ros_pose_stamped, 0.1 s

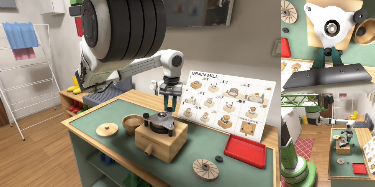R 737 95 172, 0 0 -100, -31 95 0, 26. Camera 149 -194 516, 73 57 -38, 61 -79 -3
pose: {position: {x: 0.7368, y: 0.0953, z: 0.1725}, orientation: {x: -0.158, y: 0.987, z: 0.000, w: 0.001}}
gripper: {position: 0.0255}

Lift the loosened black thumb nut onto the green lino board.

pose: {position: {x: 0.7371, y: 0.0955, z: 0.1732}, orientation: {x: -0.412, y: 0.911, z: 0.001, w: 0.000}}
gripper: {position: 0.0157}
